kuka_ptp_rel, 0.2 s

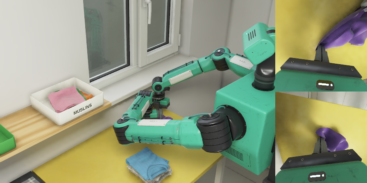R joints 87 16 -118 64 103 -67 -67, 692 -123 806, -8 -3 -100, -92 -38 9, 2. L joints 68 15 -84 73 73 -85 20, 636 31 808, -6 -2 -100, -62 -78 5, 2. Torso joints 649. Base. Camera -458 1077 1907, 65 -58 -49, -67 -75 0

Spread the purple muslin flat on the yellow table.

R: PTP_REL {A1 -0.11, A2 -0.05, A3 -0.02, A4 -0.12, A5 -0.03, A6 0.06, A7 -0.04}
R: GRIP(0.0)
L: PTP_REL {A1 0.43, A2 0.16, A3 -0.91, A4 0.59, A5 0.58, A6 0.48, A7 0.64}
L: GRIP(4.1)
SET_torso({t1 1.2})
